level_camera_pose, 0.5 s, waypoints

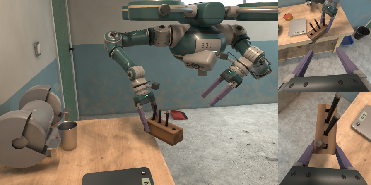R 58 417 775, 31 88 -35, -75 0 -66, 60. L 271 300 786, -68 73 -4, -6 0 100, 80. Camera 497, 0 33 94, 100 0 0
R515604444531588465425500434060 L568575447432573496494500600080

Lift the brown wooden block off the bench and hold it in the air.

R520604441542588478454499411050 L566575445432573494491500600080
